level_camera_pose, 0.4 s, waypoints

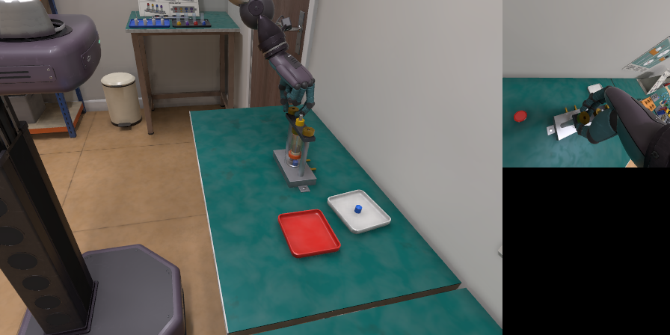R 120 335 707, -2 100 0, 85 1 -52, 20, tips 17 28 124, 24 64 125, 6 63 125, -10 43 56, -22 42 51. Base. Camera 485, 3 59 81, 100 -5 0
R530584427498600500585501448020t500500500i500500500m500500500r500500500l500500500 B500500500

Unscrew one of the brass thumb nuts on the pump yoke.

R530583427500600500589500454029t499496500i500505500m500505500r500499500l501500500
